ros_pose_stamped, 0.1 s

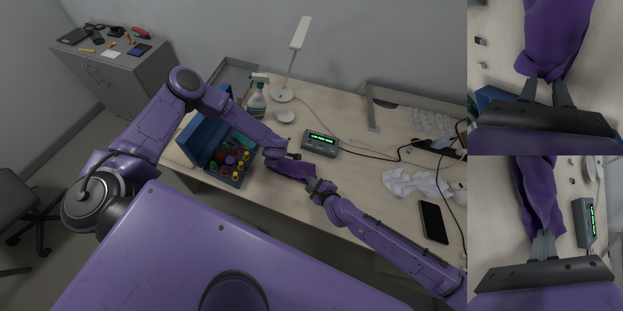R 463 -190 32, 68 34 -65, 69 -1 72, 2. L 480 -2 35, 26 -7 -96, -97 1 -26, 32. Base. Head 25 62. Camera 109 27 697, 43 20 -88, 42 -91 0
right_pose: {position: {x: 0.4626, y: -0.1895, z: 0.0323}, orientation: {x: 0.596, y: 0.686, z: 0.386, w: 0.160}}
right_gripper: {position: 0.0020}
left_pose: {position: {x: 0.4796, y: -0.0023, z: 0.0350}, orientation: {x: -0.694, y: 0.707, z: -0.118, w: 0.067}}
left_gripper: {position: 0.0318}
base: {forward: 0.0000, left: 0.0000, turn_left: 0.000}
head: {pan: 0.435, tilt: 1.082}

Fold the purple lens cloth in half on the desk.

right_pose: {position: {x: 0.4628, y: -0.1892, z: 0.0324}, orientation: {x: 0.596, y: 0.686, z: 0.386, w: 0.160}}
right_gripper: {position: 0.0033}
left_pose: {position: {x: 0.4777, y: -0.0017, z: 0.0333}, orientation: {x: -0.694, y: 0.707, z: -0.118, w: 0.067}}
left_gripper: {position: 0.0268}
